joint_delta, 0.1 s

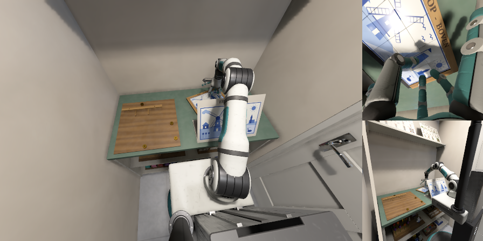R joints 16 56 62 -3 60 51, 732 -204 70, 2 -5 -100, 41 -91 5, 36, tips 0 -26 146, 113 -37 129, 15 21 146, -15 21 146, -112 -36 129. Torso joints 644. Base. Head -8 56. Camera 14 176 778, 55 -8 -83, -13 -99 0

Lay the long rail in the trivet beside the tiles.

R448460571499469488501i500501500m500500500r500501500l500500500 B500500500 E500500
